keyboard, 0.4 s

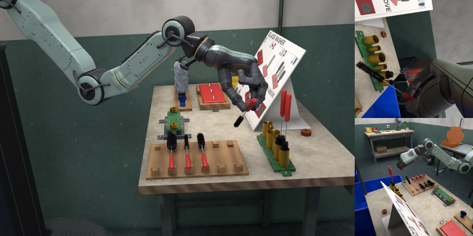R 166 313 846, 23 77 -60, 97 -11 22, 8, tips 19 42 148, 31 69 150, 8 69 149, -14 52 68. Base. Camera 1349, -2 38 93, 100 5 0

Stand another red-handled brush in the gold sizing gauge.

> d20 r29 w14 k15 q4 l4 x8
